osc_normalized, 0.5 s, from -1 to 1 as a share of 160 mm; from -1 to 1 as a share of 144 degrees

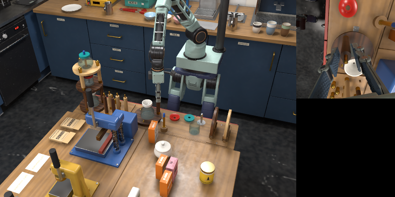R 480 -89 140, 0 0 -100, 91 41 0, 31. Base. Camera 1775 402 1172, -74 -31 -60, -37 93 -3

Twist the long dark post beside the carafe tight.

[0.000, -0.001, 0.001, -0.001, 0.000, 0.318, 0.82, 0.000, 0.000, 0.000]
